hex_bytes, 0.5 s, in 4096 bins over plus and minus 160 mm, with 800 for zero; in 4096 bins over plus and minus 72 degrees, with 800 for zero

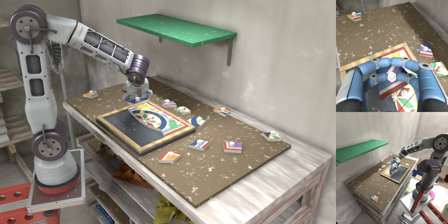R -136 584 1262, -10 75 66, 96 -9 25, 0, tips 18 -9 130, 18 4 130, -18 16 130, -18 -17 131. Base. Camera 712, 0 47 88, 100 0 0

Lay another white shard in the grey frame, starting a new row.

8176B1815ACB88B527FFF800800800800800800800800800800800800800800800
